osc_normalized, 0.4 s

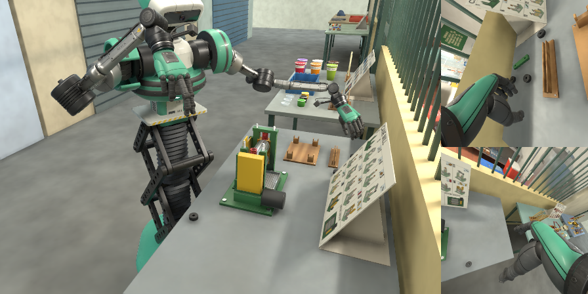R 508 -221 421, -1 0 -100, 100 -8 -1, 96, tips 15 -12 123, 24 105 124, 6 106 125, -10 40 66, -21 39 59. L 449 668 79, 16 27 -95, -93 36 -5, 42, tips 15 -18 124, 21 -75 125, 4 -75 125, -13 -76 122, -28 -78 109. Base. Camera 1256 -606 706, -74 51 -44, 57 82 -1

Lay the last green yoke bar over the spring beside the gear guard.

[0.000, 0.000, 0.000, 0.000, 0.000, 0.000, -1.00, 0.000, 0.000, 0.000, 0.000, 0.000, 0.000, 0.000, 0.000, 0.000, 0.000, 0.000, 0.000, 0.000, 0.000, 0.000, 0.000, 0.000, 0.000, 0.000, 0.000, 0.000, 0.13, 0.000, 0.000, 0.000, 0.000, 0.000, 0.000, 0.000, 0.000, 0.000, 0.000, 0.000, 0.000, 0.000, 0.000, 0.000, -0.258, 0.331, -0.325]
